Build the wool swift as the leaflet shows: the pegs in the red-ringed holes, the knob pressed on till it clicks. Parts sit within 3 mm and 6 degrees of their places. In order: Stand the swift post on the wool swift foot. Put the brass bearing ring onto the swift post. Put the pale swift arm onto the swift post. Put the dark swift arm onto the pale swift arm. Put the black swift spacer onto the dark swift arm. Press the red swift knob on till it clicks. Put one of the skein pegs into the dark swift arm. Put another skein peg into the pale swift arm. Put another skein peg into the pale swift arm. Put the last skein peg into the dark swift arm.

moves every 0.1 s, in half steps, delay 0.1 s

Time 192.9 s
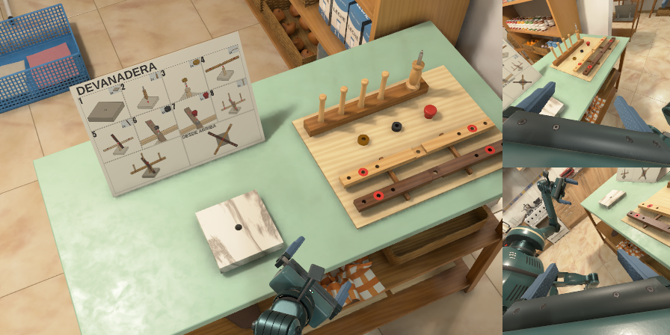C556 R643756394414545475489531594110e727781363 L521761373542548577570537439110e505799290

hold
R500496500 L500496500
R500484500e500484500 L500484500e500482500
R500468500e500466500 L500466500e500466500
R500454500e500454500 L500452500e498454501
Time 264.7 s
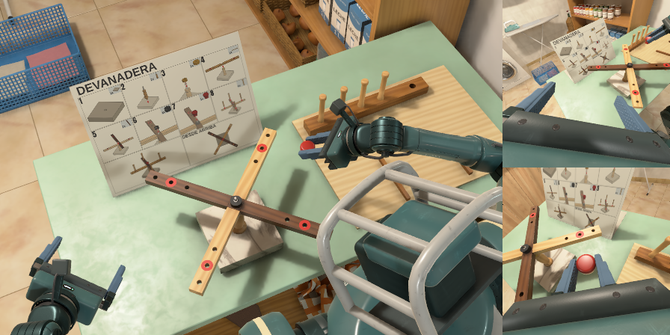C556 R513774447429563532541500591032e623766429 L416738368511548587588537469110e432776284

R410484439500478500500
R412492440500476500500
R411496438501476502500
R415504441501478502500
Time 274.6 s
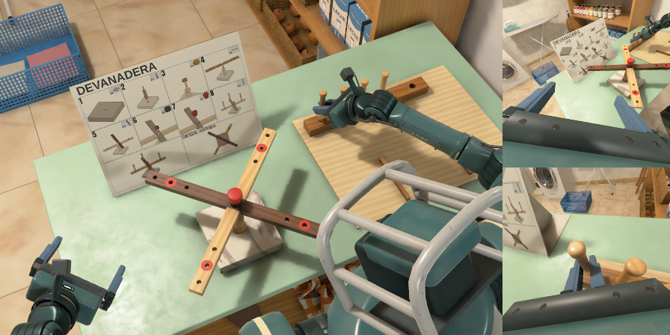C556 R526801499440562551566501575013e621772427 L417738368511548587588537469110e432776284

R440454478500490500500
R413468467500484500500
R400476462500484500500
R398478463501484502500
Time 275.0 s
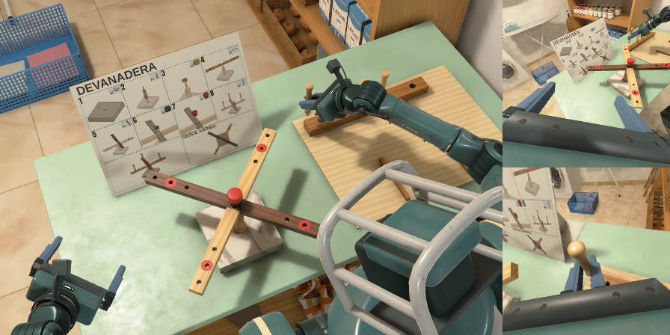C556 R515791495437562547560501580013e614769430 L417738368511548587588537469110e432776284

R402480462500482500500
R401478458500482500500
R402476455501482502500
R405476450501482502500
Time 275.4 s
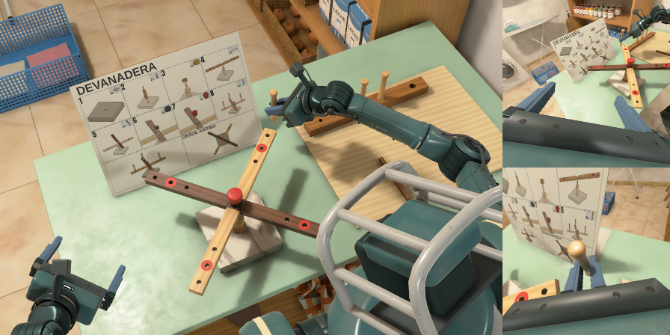C556 R493786486431562538549501587013e598767433 L417738368511548587588537469110e432776284

R407476445500482500500
R411476442500482500500
R411474438500482500500
R415474437502482499500
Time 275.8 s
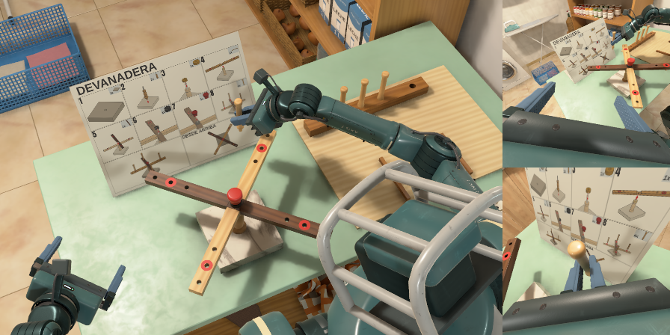C556 R472781474426561528536501593013e582763432 L417738368511548587588537469110e432776284

R416474432500480500500
R418474430501480502500
R421474427501482502500
R423474426500482500500
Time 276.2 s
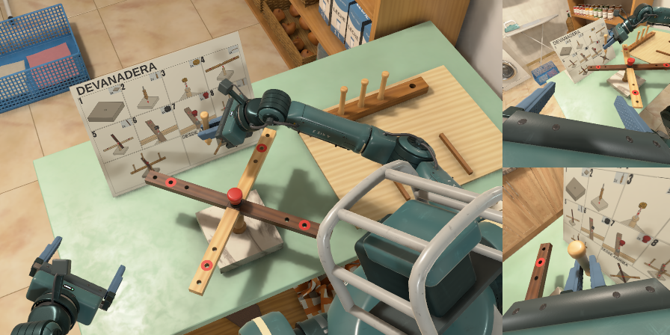C556 R454775459423561517523501597013e567758428 L416738368511548587588537469110e432776284

R427476427500482500500
R435476431500484500500
R449480446500488500500
R464486462500490500500
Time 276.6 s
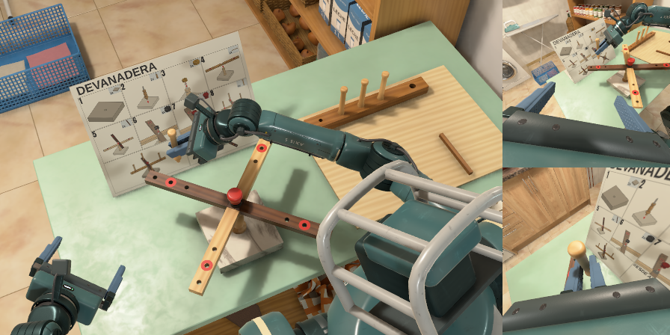C556 R438770443421561507510501600013e553753420 L416738368511548587588537469110e432776284

R482494482
hold
hold
R501500502
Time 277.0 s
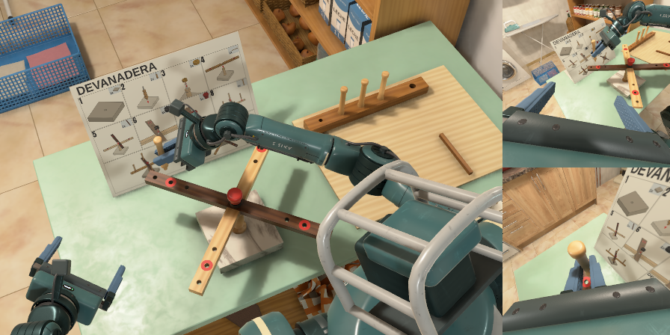C556 R434768438421561503505501600013e549750417 L417738368511548587588537469110e432776284

hold
R503504495
R508512485
R509522481
R508528483
